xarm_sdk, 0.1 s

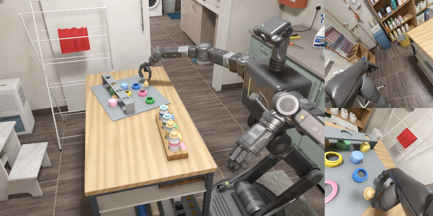R 493 -741 76, 0 0 -100, 69 -72 0, 49, tips 15 14 124, 24 79 125, 6 79 125, -10 40 66, -21 39 59. L 349 395 317, 0 0 -100, -97 -25 0, 96, tips 15 12 123, 21 -106 124, 4 -106 125, -13 -107 122, -28 -104 102. Base. Camera 738 960 950, -17 -81 -55, -98 22 -2
right.set_servo_cartesian([492.9, -741.5, 76.0, -179.9, 0.0, 43.9])
right.set_gripper_position(437)
right.move_thumb(15.2, 14.5, 124.4)
right.move_index(24.0, 78.7, 125.3)
right.move_middle(6.2, 79.0, 125.4)
right.move_ring(-10.2, 40.4, 66.1)
right.move_little(-21.0, 39.4, 59.3)
left.set_servo_cartesian([349.2, 395.2, 317.5, -179.8, 0.0, -75.8])
left.set_gripper_position(850)
left.move_thumb(15.1, 12.0, 123.1)
left.move_index(21.1, -105.7, 124.2)
left.move_middle(4.0, -106.2, 125.3)
left.move_ring(-12.5, -106.9, 121.5)
left.move_little(-28.1, -104.4, 102.2)
base.move(0.0, 0.0, 0.0)

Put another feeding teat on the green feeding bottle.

right.set_servo_cartesian([493.4, -741.2, 65.9, -180.0, -0.1, 43.9])
right.move_thumb(15.3, 14.5, 124.4)
right.move_index(23.9, 78.4, 125.3)
right.move_middle(6.1, 78.7, 125.3)
right.move_little(-20.8, 39.5, 59.2)
left.set_servo_cartesian([349.2, 395.0, 317.5, -179.9, -0.1, -75.8])
base.move(0.1, -0.1, 0.0)
